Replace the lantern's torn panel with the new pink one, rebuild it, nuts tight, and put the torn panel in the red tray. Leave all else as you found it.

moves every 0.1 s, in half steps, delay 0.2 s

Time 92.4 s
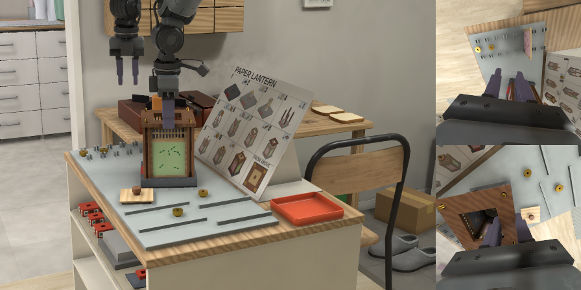C518 R469606622500600500512500401031e498503563 L436593683500600500599500512031e389485726

hold
R500490500
R500480500
R504466498
R511456490500498500500
R529458470500494500500
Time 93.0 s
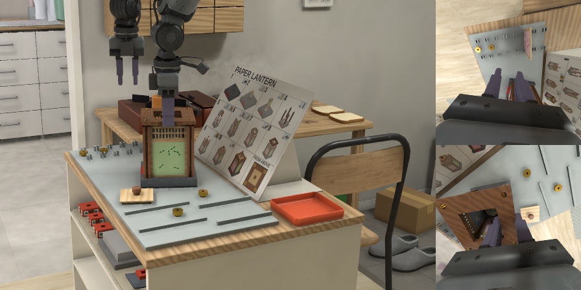C518 R469604622500600500512500401031e499502563 L435593683500600500599500512031e389485726

R549468446500492500500
R568478426500490500500e530464418
R580486415499488503500e527462406
R580500415501488502500
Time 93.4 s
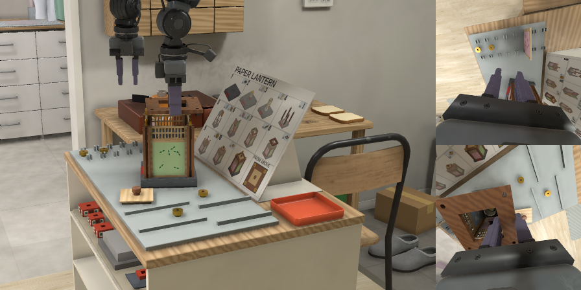C518 R477595613501600500517500401031e505494550 L436593683500600500599500512031e389485726

R576520419500488500500
R564550427500488500500
R558574437500488500500
R554592442500486500500
